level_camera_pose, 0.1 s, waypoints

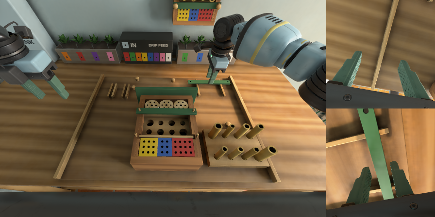R 213 391 467, 0 100 0, 1 0 100, 33. L -319 274 259, 1 100 1, 100 -1 -1, 61. Base. Head 0 53. Camera 439, 0 80 60, 100 0 0
R553598367500600500501500600033 L420569315501600501600499499061 B500500500 E500500

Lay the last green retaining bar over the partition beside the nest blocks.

R553601367500600500501500600033 E497498
